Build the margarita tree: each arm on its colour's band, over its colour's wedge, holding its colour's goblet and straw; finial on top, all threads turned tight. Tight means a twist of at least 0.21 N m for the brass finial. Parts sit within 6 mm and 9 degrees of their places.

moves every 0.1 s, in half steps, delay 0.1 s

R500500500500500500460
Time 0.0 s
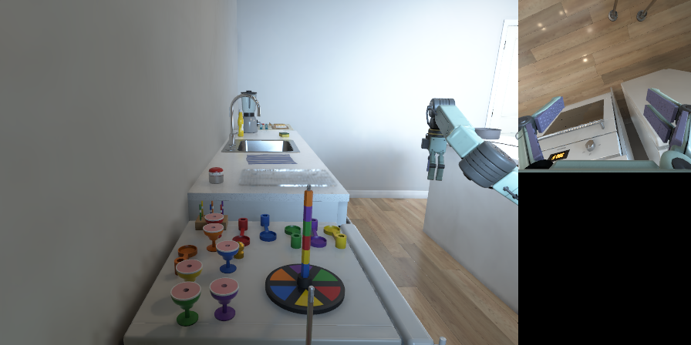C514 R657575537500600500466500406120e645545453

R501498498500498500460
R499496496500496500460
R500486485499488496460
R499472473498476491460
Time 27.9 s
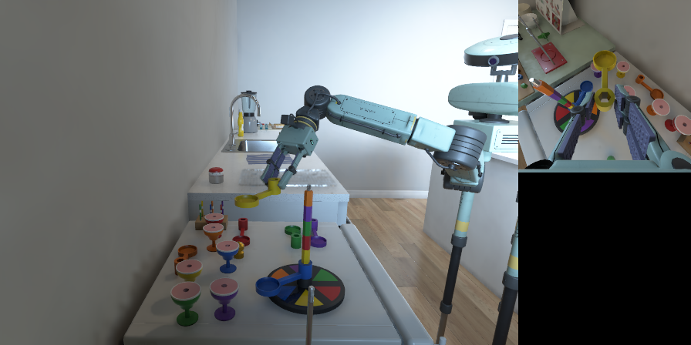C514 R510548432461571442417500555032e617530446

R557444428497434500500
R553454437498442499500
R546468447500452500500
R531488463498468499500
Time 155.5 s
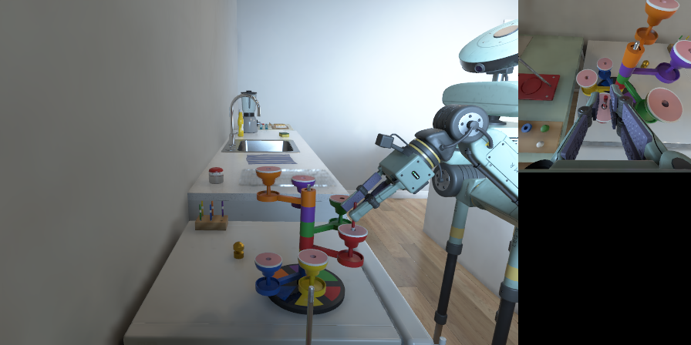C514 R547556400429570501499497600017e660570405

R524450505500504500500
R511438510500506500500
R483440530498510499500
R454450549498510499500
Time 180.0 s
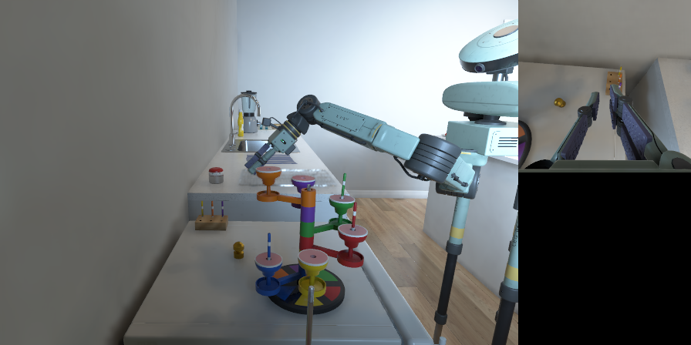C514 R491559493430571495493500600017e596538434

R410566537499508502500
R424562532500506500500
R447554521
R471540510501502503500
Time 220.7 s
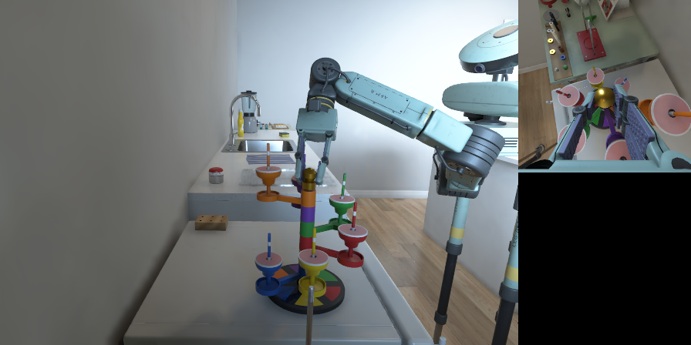C514 R525542414481582446406500533028e614531423

R502500501500536500500
R503500499500546500500
R503500499500552500500
R503500499500550500500
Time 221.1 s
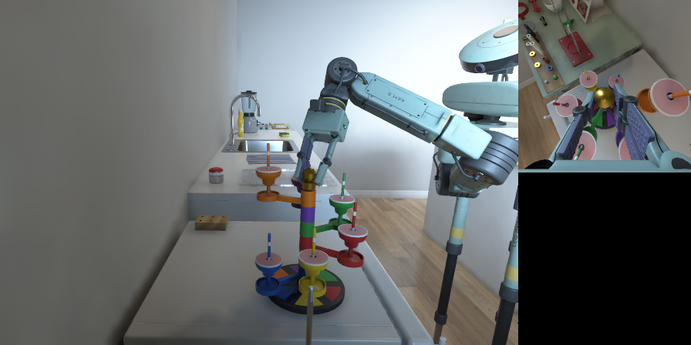C514 R525542414466582454419500558028e621534418

R503500499500550500500
R503500499500552500500
R503500499500550500500
R503500499500550500490
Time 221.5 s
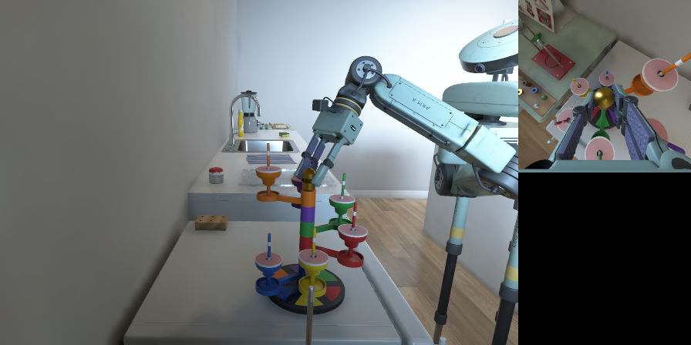C514 R526542413450582472451500587028e630541412

R503500499500550500500
R501500498500552500500
R501500498500552500500
R501500498500550500500
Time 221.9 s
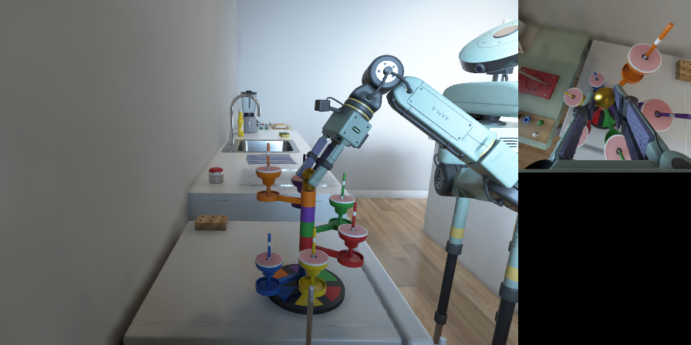C514 R526542413443582493487500599028e632547410

R501500498500550500500
R501500498500550500500
R501500498500552500500
R501500498500550500500
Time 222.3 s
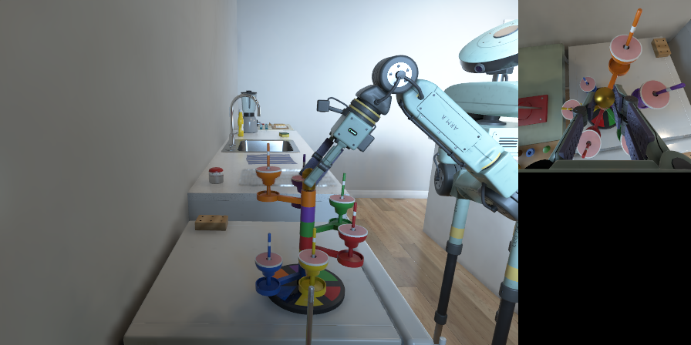C514 R526542412445582515525500597028e629550410

R499500497500550500500
R499500497500552500500
R499500497500550500500e461480520
R499500497500550500500e463468525
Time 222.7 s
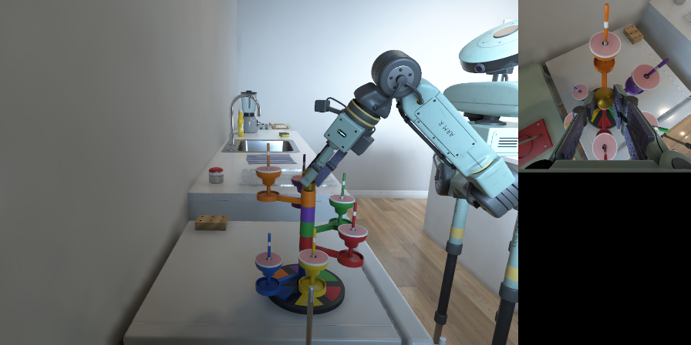C514 R525542411454582534559500581028e621548413

R499500497500552500500e456456533
R499500497500548500500
R498500499500538500500
R498500499500528500500
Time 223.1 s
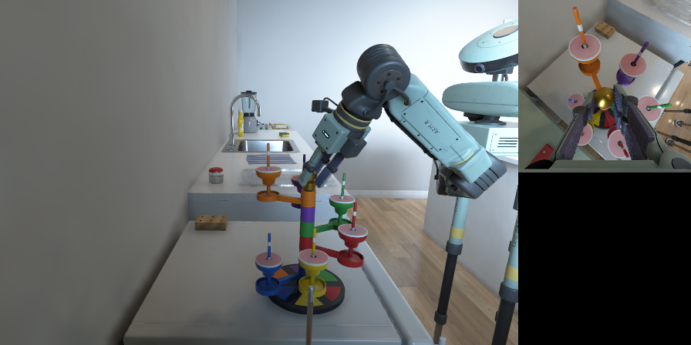C514 R525542411469582548583500555028e610540421

R500500500500516500500
hold
hold
hold
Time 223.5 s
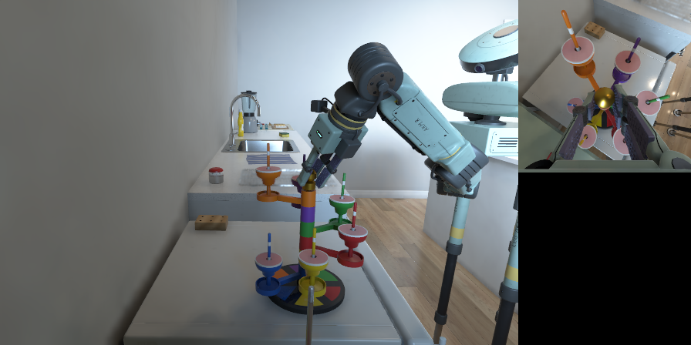C514 R525542411472582550587500549028e607537425

hold
R500500500500500500511
hold
hold
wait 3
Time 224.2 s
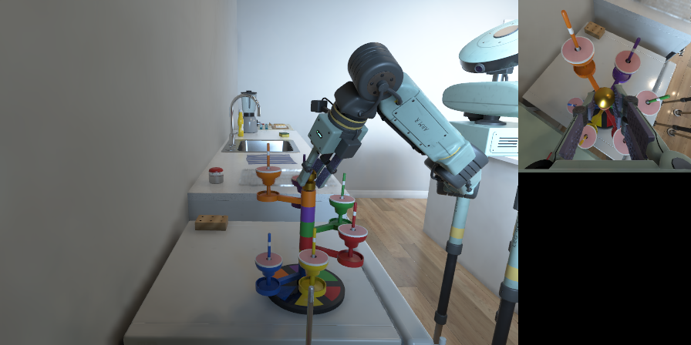C514 R525542411472582550587500549030e607537425

hold
hold
R500500500498494499500
R502500501496484499500
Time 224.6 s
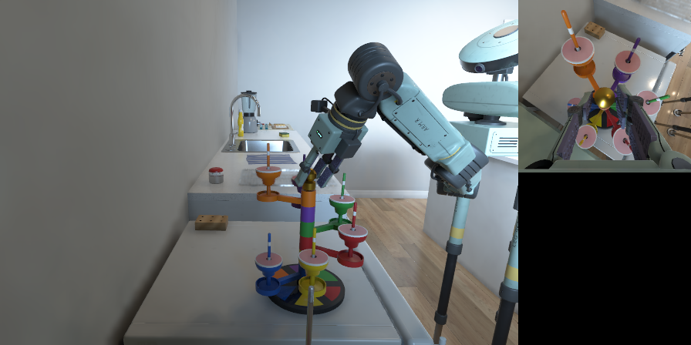C514 R525542411472582550587500549039e607537425

R502500501495470496500
R502500501493456495500
R503502503492450493500
R503502503493446491500e551496476
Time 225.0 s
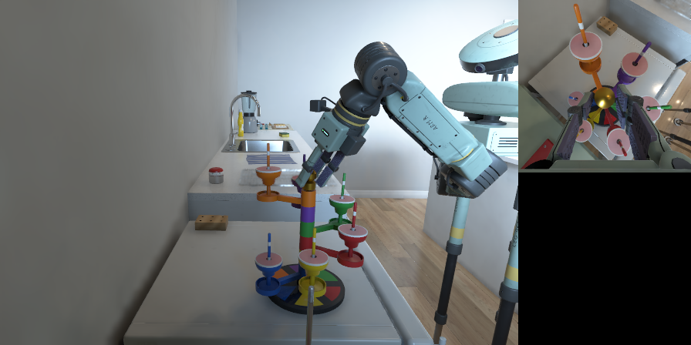C514 R525543411463585537571500570039e618542417

R501500503493448489500
R501500503493448489500
R499502502495448490500
R501500503496446488500
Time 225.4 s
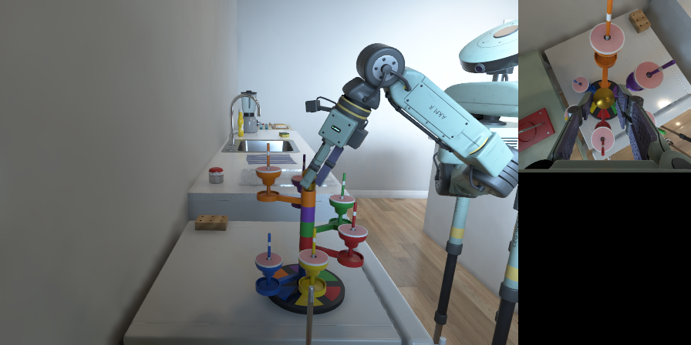C514 R525543412459590517539500592039e625538415

R500500500498446489500
R499500502499448487500
R499502502500448487500
R499502504500448487500
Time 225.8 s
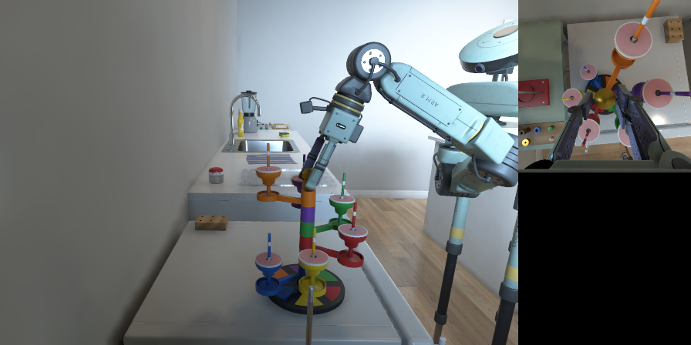C514 R525543412464593500501500600039e624532418

R499502502502446488500
R499500504502446488500
R499500502504448489500
R497500501506448489500
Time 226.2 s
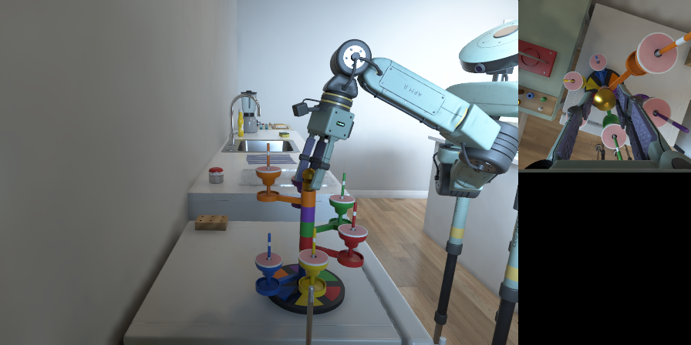C514 R525544413475596490462500592039e620527422

R498502499506446489500
R497502501506448489500
R497502501508448490500
R498502499510448491500
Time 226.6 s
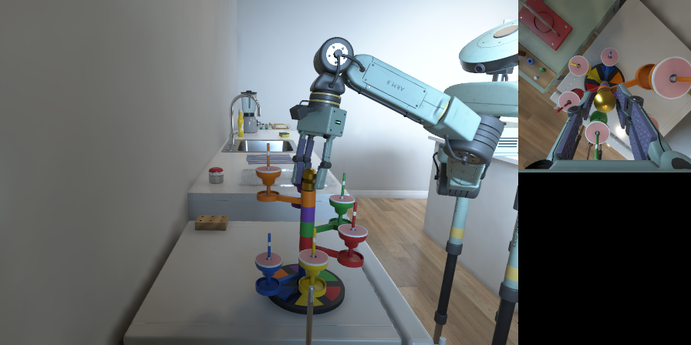C514 R525544413487598487429500570039e612524428

R498502499511448493500
R498500499511446493500
R498502499510448495500
R498502499510448495500
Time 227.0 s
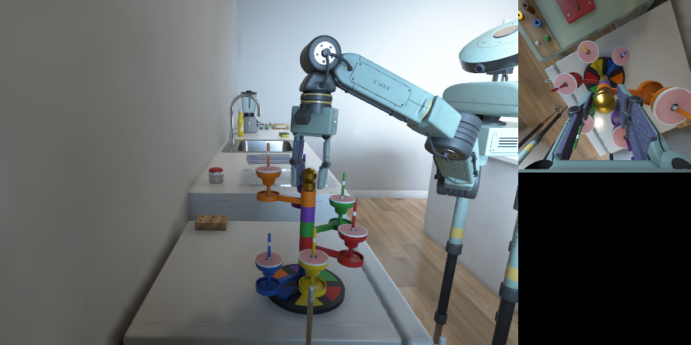C514 R524544413497600493407500537039e605524434

R501502498510448497500
R501502498509446499500
R501502498506446500500e495492509
R498500499502448501500
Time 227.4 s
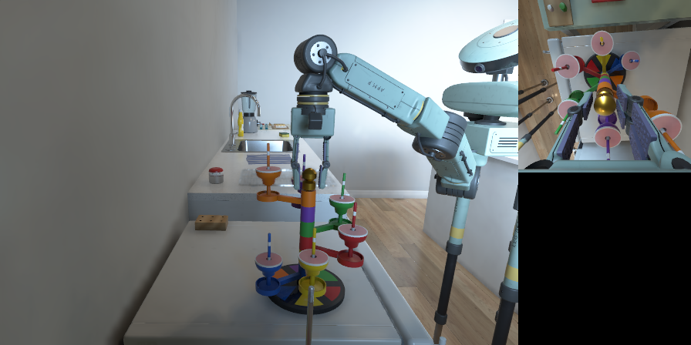C514 R524545413500600500400500499039e602524437

R499498502500448500500
R500500500500448500500
R500500500500448500500
R500500500500448500500
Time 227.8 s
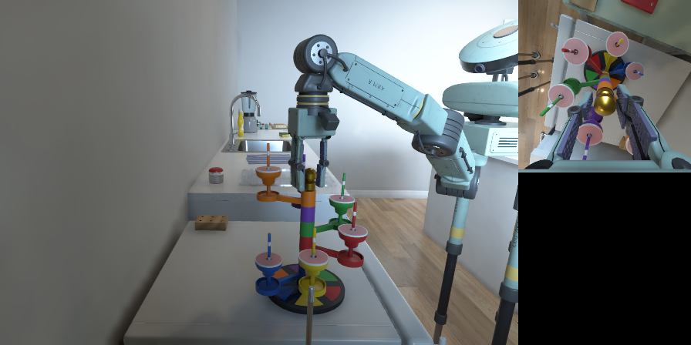C514 R524545412500600500408500460039e602523437

R500500500500448500500
R500500500500448500500
R500500500500446500500
R500500500500446500500
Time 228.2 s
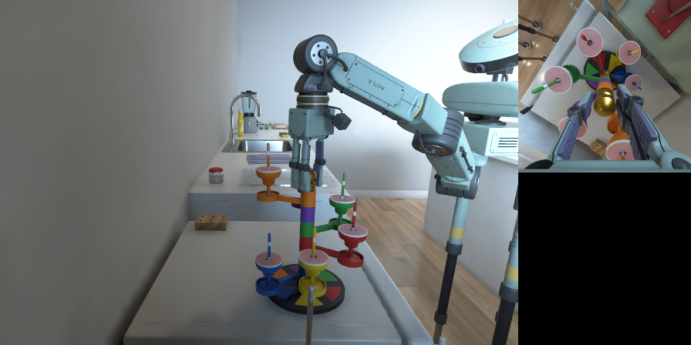C514 R524545412500600500427500432039e602522437

R500500500500448500500
R500500500500448500500
R500500500500448500500
R500500500500446500500
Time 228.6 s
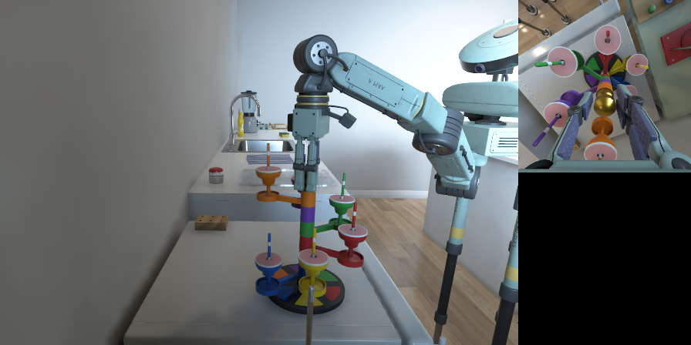C514 R524545412500600500459500409039e602522438

R500500500500452500500
R500500500500462500500
R500500500500478500461
R500500500500490500500
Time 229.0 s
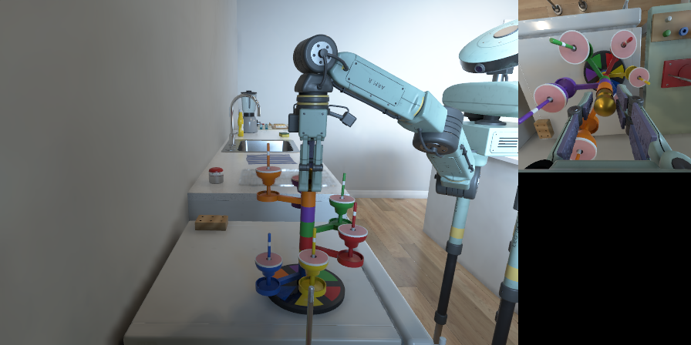C514 R524545413500600500494500400039e602522438

hold
hold
hold
hold
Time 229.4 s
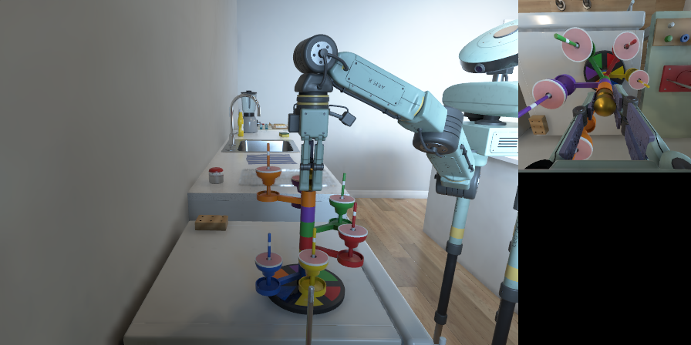C514 R524544412500600500497500400028e602522438

hold
hold
R500500500500514500500
R500500500500538500500
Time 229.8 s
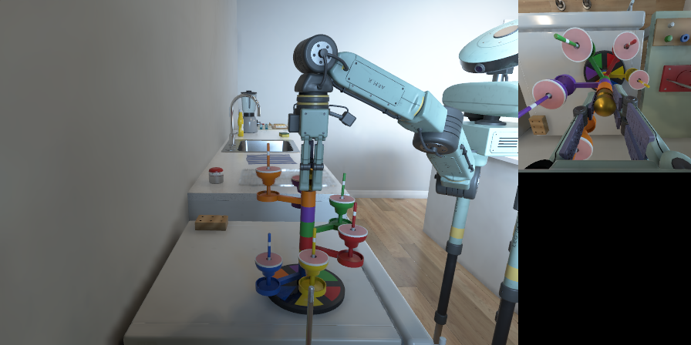C514 R524544412500600500496500400027e602522438

R500500500500568500500
R500500500500596500500
R500500500500614500500
R500500500500620500500
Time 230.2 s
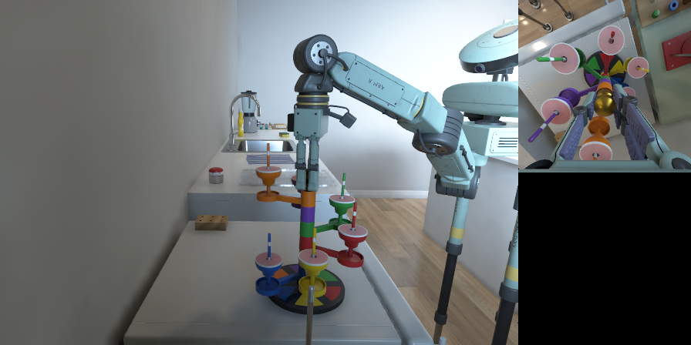C514 R524545412500600500443500418027e602522437

R500500500500620500500
R499500502500618500500
R499500502500618500500
R499500502502618501500
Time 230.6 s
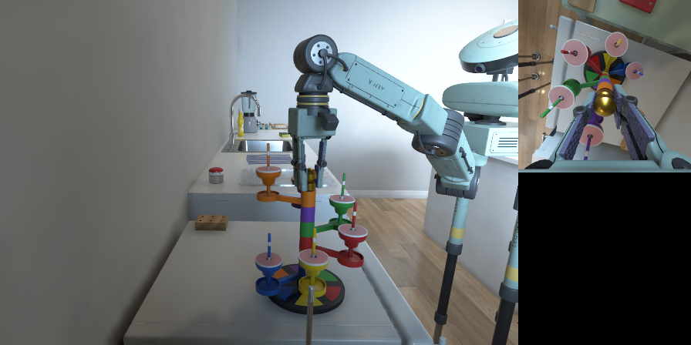C514 R524545412500600500400500492027e602523437

R500500500500620500500
R499500502500618500500
R499500502500594500500
R499500502500544500500
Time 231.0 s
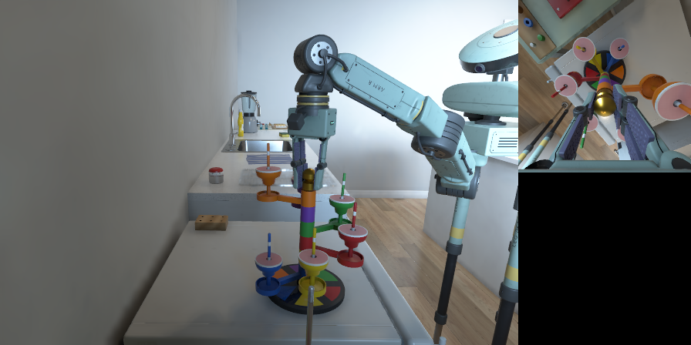C514 R524545412500600500424500565027e601524437

R499500502500512500500
hold
hold
R499500502500548500500
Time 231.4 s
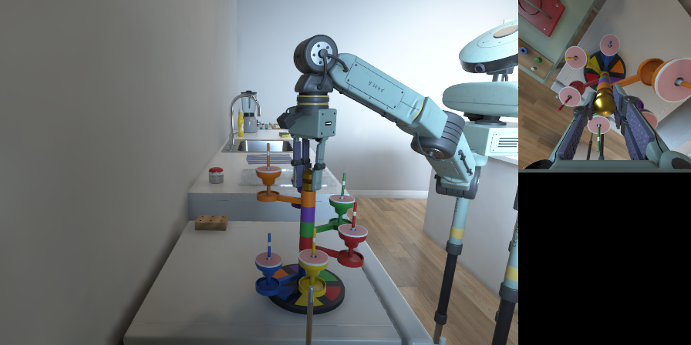C514 R524545412500600500438500579027e601524437

R499500502500598500500
R499500502500618500500e502496501
R502500501500618500500
R502500501500618500500
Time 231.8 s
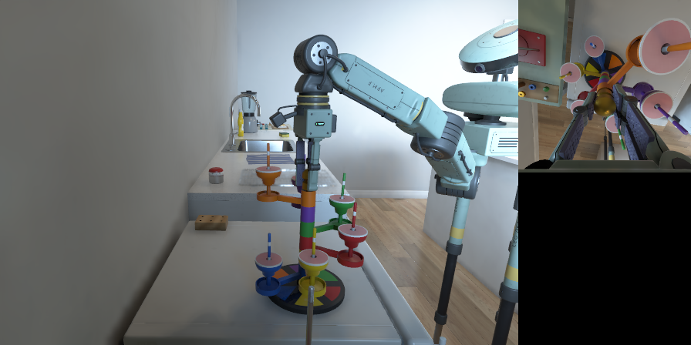C514 R524545412500600500501500600027e602524437

R502500501500620500500
R502500501500620500500
R502500501500620500500e500496500
R500500500500618500500
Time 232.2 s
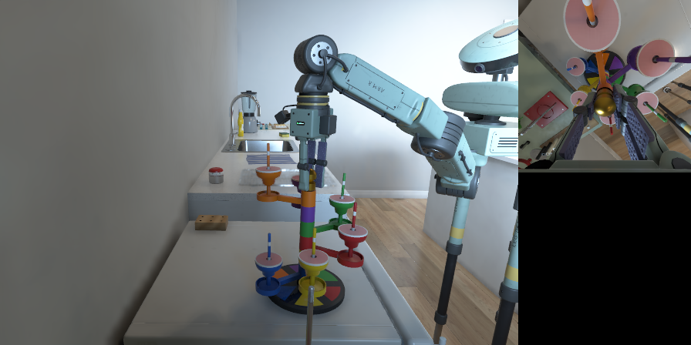C514 R524545412500600500579500562027e601524436

R500500500500618500500
R500500500500618500500
R500500500500618500500
R500500500500622500500e502496501
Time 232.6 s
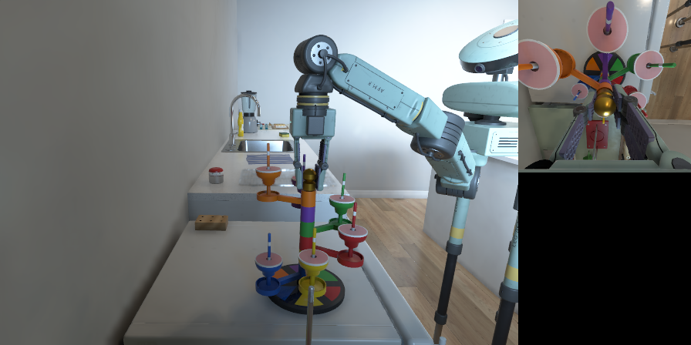C514 R524545412500600500600500490027e601524437

R500500500500616500500
R500500500500592500500
R500500500500568500500
R500500500500538500500
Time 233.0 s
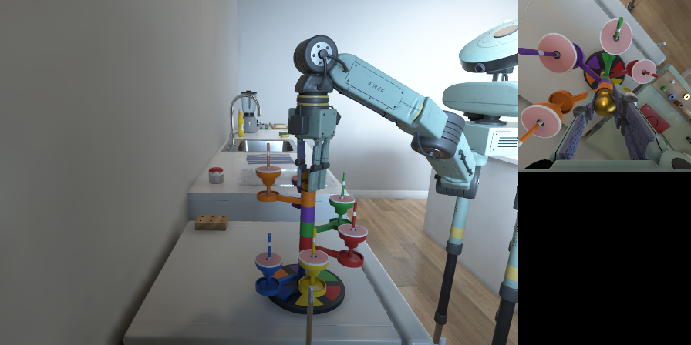C514 R524545412500600500556500417027e601524436

hold
R500500500500502500500
hold
R500500500500500500512
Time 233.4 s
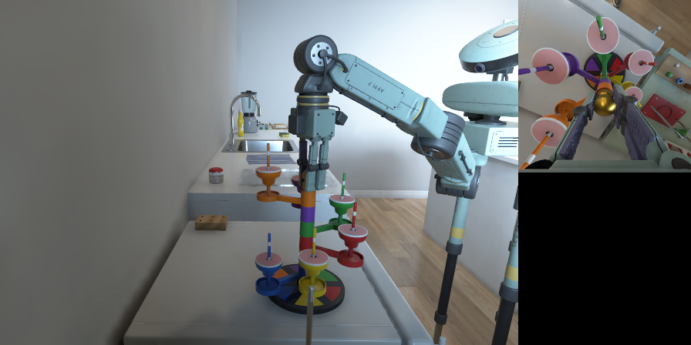C514 R524545412500600500547500412027e601524436

hold
hold
hold
hold
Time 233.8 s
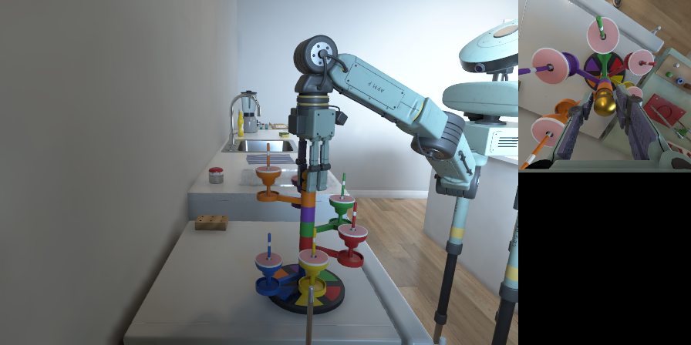C514 R524545412500600500547500412039e601524436

hold
R500500500500496500500
R500500500500476500500
R500500500500450500500
R500500500500418500500
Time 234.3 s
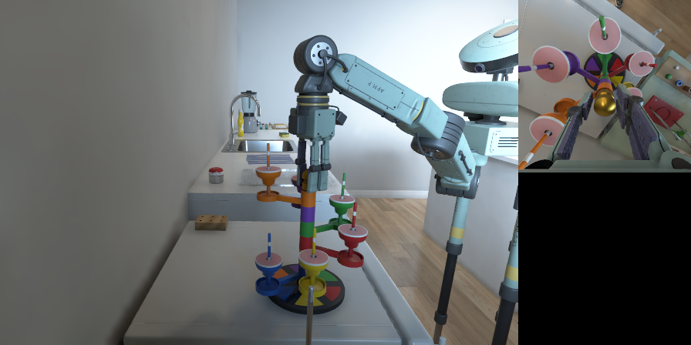C514 R524545412500600500553500415039e601524436

R500500500500394500500
R500500500500382500500
R500500500500382500500
R500500500500382500500
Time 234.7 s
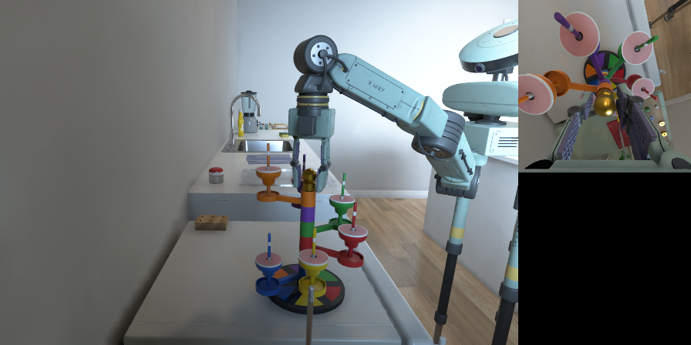C514 R524545413500600500598500482039e602523437

R500500500500380500500
R500500500500380500500
R500500500500382500500e504490506
R500500500500380500500
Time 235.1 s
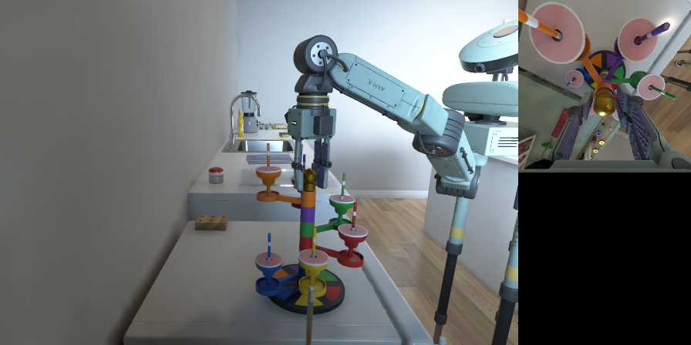C514 R524545413500600500576500565039e602522437

R500500500500380500500
R500500500500380500500
R500500500500382500500
R500500500500378500500
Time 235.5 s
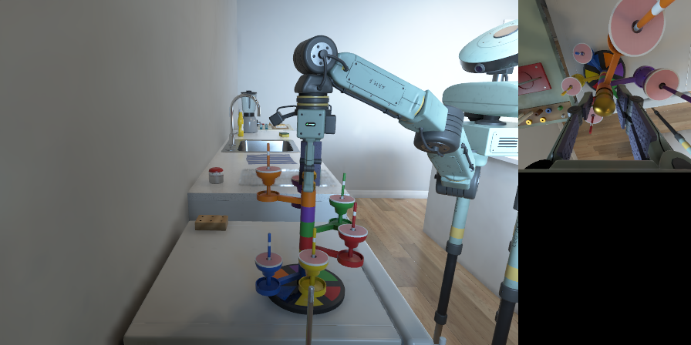C514 R524545412500600500497500600039e602521438

R500500500500382500500
R500500500500382500500
R500500500500384500500
R500500500500380500500
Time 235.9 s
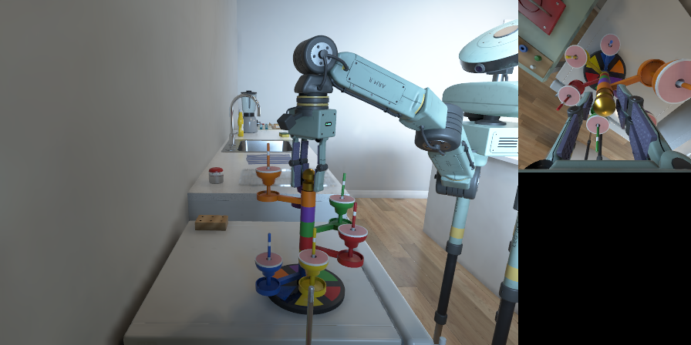C514 R524545413500600500422500562039e603520438

R500500500500378500500
R500500500500380500500
R501500498500380500500
R500498500500380500500
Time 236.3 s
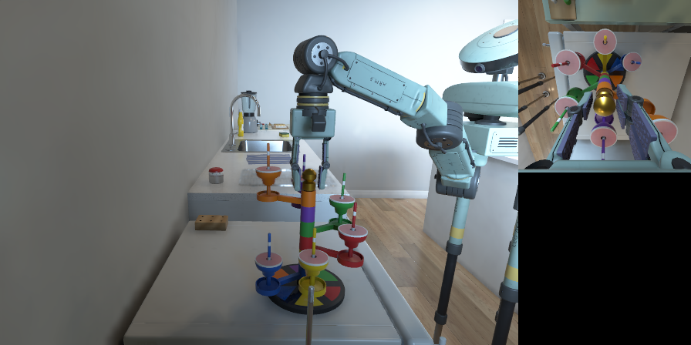C514 R524545412500600500403500477039e603519439

R500500500500382500500
R499500502500380500500
R500500500500384500500e499502497
R500500500500404500500
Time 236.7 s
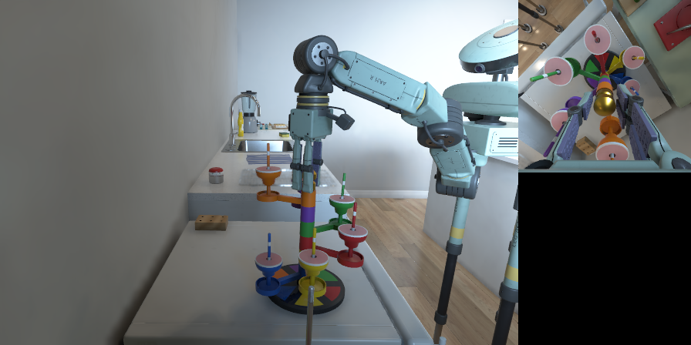C514 R524545412500600500456500410039e603518440

R501502498500434500461
R500500500500464500500
hold
hold
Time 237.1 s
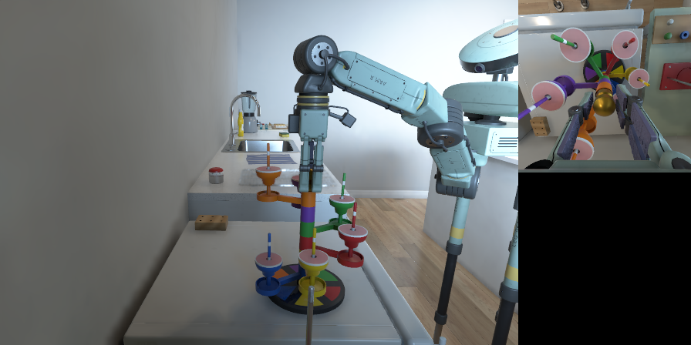C514 R524545412500600500496500400031e603518439

R500500500500500500500
hold
hold
hold
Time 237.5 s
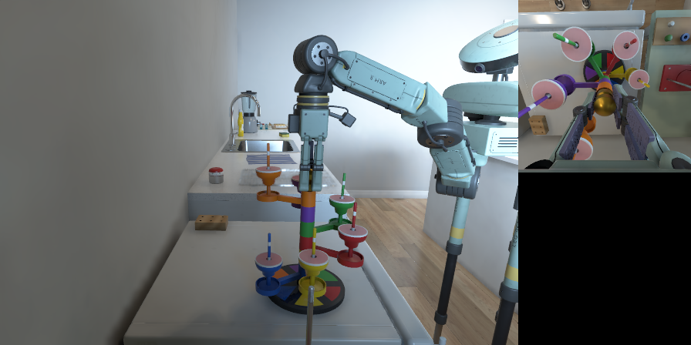C514 R524545412500600500497500400027e603518439

R500500500500504500500
R500500500500524500500
R500500500500552500500
R500500500500584500500
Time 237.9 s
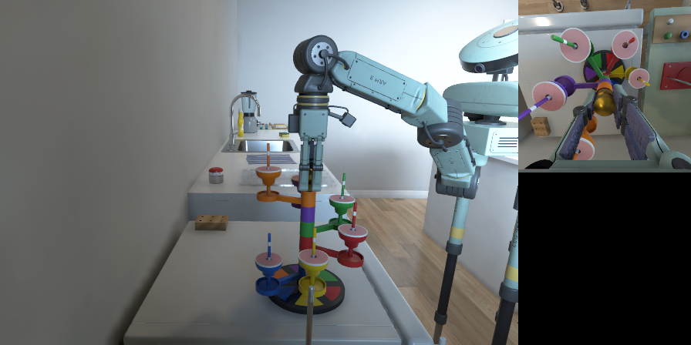C514 R524545412500600500484500401027e603518439

R500500500500606500500
R500500500500616500500
R500500500500618500500
R500500500500620500500
